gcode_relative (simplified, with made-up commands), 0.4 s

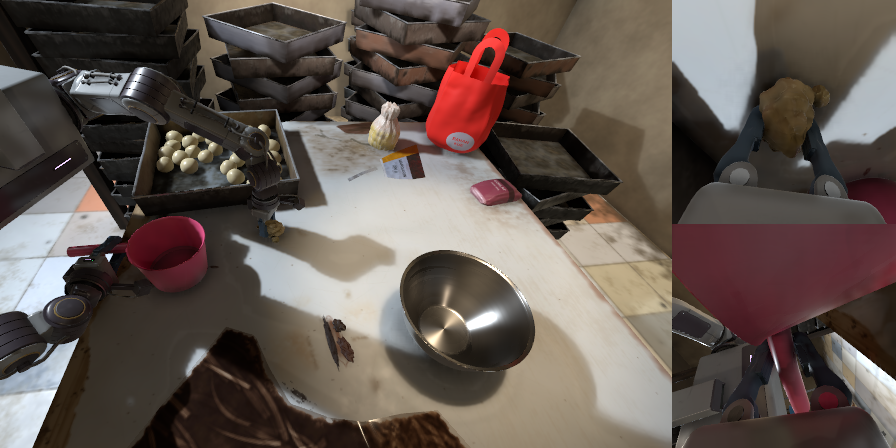R 249 -43 103, -30 94 -17, 6 -16 -99, 17. L 495 175 20, -2 0 -100, -8 -100 1, 32. Base. Camera 743 -351 638, -8 69 -72, 97 21 9

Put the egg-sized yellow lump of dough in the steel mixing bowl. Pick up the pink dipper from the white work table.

T1 G91 G1 X1.0 Y-0.8 Z74.5 A0.0 B0.0 C0.0 S1.3
T2 G91 G1 X0.8 Y-5.7 Z78.6 A0.1 B-0.5 C4.2 S30.7
